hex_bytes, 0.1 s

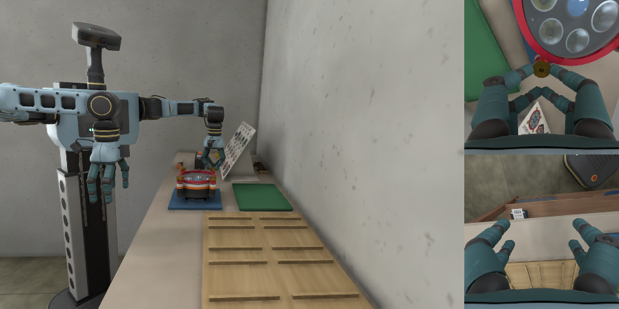R -307 260 634, 1 100 -1, -1 1 100, 87, tips 19 -52 131, 19 52 131, -19 52 131, -19 -52 131. L -64 299 1058, 0 100 0, -99 0 16, 18, tips 18 17 131, 19 -17 131, -19 -6 127, -19 6 127. Base. Camera 422, 1 23 97, 100 -5 0

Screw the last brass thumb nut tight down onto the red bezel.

80080080080080080036F8008008008008008008008008008008008008037D38007FE803A6BF71800800800800800800800800800800800800800800800
